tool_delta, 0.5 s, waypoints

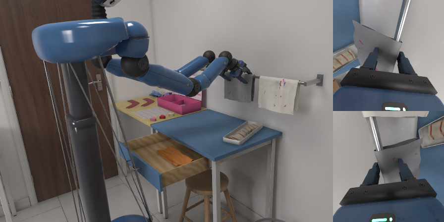R 466 311 1626, 67 62 41, -52 79 -33, 52. L 394 311 1744, 67 62 41, 53 -79 32, 54. Base. Camera 1431, -2 29 96, 100 7 0

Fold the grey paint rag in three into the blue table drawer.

R500498540506500500500 L500502540494500500500 B500500500
